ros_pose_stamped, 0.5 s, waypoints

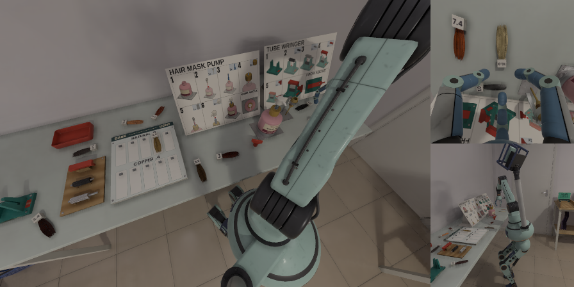R 71 -553 107, 0 -1 -100, 68 73 -1, 51, tips 0 -34 146, 29 17 146, -29 17 147. Base. Camera 26 164 598, 39 -34 -86, -66 -75 0
pose: {position: {x: 0.0711, y: -0.5528, z: 0.1068}, orientation: {x: 0.365, y: 0.931, z: -0.004, w: 0.001}}
gripper: {position: 0.0515}
thumb: {thumb_x: 0.0000, thumb_y: -0.0338, thumb_z: 0.1465}
index: {index_x: 0.0294, index_y: 0.0166, index_z: 0.1463}
middle: {middle_x: -0.0292, middle_y: 0.0168, middle_z: 0.1465}
base: {forward: 0.0000, left: 0.0000, turn_left: 0.000}

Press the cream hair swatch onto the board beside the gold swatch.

pose: {position: {x: 0.0651, y: -0.5567, z: 0.0640}, orientation: {x: 0.365, y: 0.931, z: 0.003, w: -0.005}}
gripper: {position: 0.0519}
thumb: {thumb_x: 0.0000, thumb_y: -0.0335, thumb_z: 0.1469}
index: {index_x: 0.0297, index_y: 0.0167, index_z: 0.1464}
middle: {middle_x: -0.0295, middle_y: 0.0169, middle_z: 0.1466}
